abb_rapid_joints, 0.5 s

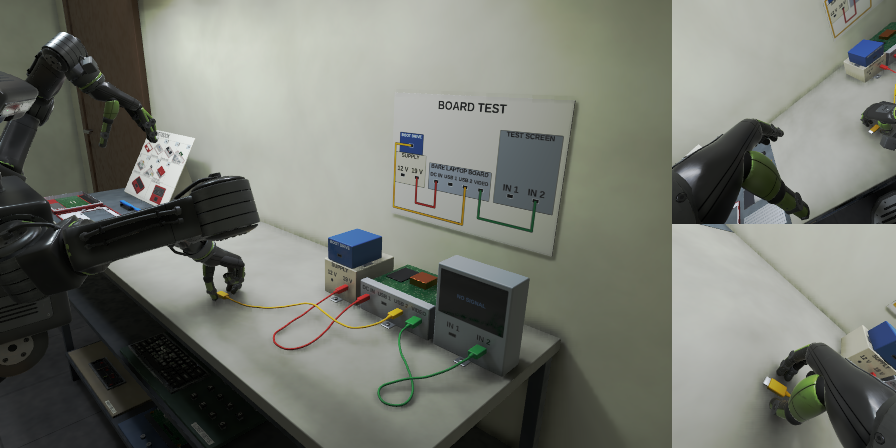R joints 112 40 -120 130 -129 62 -84, 426 -99 16, 1 5 -100, 99 16 2, 33, tips 15 23 125, 24 71 126, 7 70 125, -10 40 66, -21 39 60. L joints 142 41 -80 111 108 -104 73, 333 133 359, 0 0 -100, -100 0 0, 96, tips 15 12 123, 21 -106 124, 4 -106 125, -13 -107 122, -28 -104 102. Torso joints 326. Base. Camera -61 -1048 521, 63 71 -31, 75 -67 0
T_ROB_R: MoveAbsJ [111.7,40.2,-119.9,130.5,-129.2,61.9,-84.3], vmax, fine, tool0;
T_ROB_R: g_MoveTo 32.6;
T_ROB_R: Set_thumb [15.0,22.9,124.6];
T_ROB_R: Set_index [24.1,70.7,125.7];
T_ROB_R: Set_middle [6.5,70.4,125.3];
T_ROB_R: Set_ring [-10.2,39.8,66.0];
T_ROB_R: Set_little [-21.4,39.4,59.9];
T_ROB_L: MoveAbsJ [141.7,41.1,-79.9,111.2,107.9,-104.0,73.2], vmax, fine, tool0;
T_ROB_L: g_MoveTo 96.0;
T_ROB_L: Set_thumb [15.0,12.0,123.1];
T_ROB_L: Set_index [21.1,-105.6,124.2];
T_ROB_L: Set_middle [4.0,-106.2,125.3];
T_ROB_L: Set_ring [-12.6,-106.9,121.5];
T_ROB_L: Set_little [-28.2,-104.4,102.2];
Set_torso [325.9];
Set_base [0.0,0.0,0.0];

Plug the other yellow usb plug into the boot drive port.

T_ROB_R: MoveAbsJ [111.3,40.1,-119.9,130.7,-129.7,62.1,-83.9], vmax, fine, tool0;
T_ROB_R: g_MoveTo 13.1;
T_ROB_R: Set_thumb [15.0,32.5,124.6];
T_ROB_R: Set_index [24.1,58.6,125.8];
T_ROB_R: Set_middle [6.5,60.3,125.4];
T_ROB_R: Set_ring [-10.3,39.8,65.4];
T_ROB_R: Set_little [-21.0,38.7,59.0];
Set_base [0.1,0.1,0.0];
